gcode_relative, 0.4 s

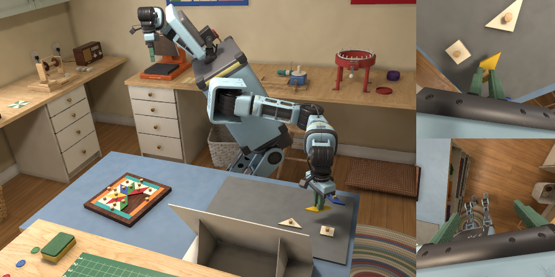R 390 -185 447, 0 0 -100, 0 -100 0, 110. L -170 687 78, -1 0 -100, 24 -97 -1, 13. Base. Camera 279 1712 971, -6 -87 -48, -99 11 -8

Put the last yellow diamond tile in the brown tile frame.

T2 G91 G1 X89.5 Y-37.7 Z1.1 A-0.3 B-0.3 C-0.4 S0.2
